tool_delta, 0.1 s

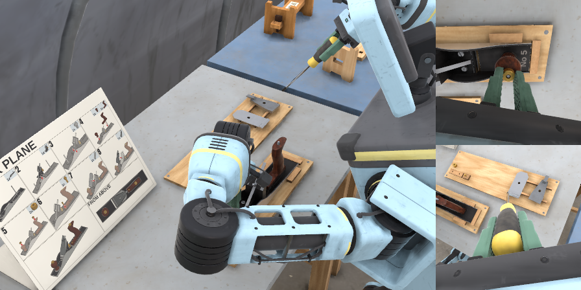R 291 762 1339, -65 76 -4, -5 1 100, 29. L 30 930 909, 1 100 0, -72 1 -69, 17. Base. Camera 1025, 0 63 78, 100 0 0

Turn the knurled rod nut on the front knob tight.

R500500500500500500471 L500500500500500517492 B500500500
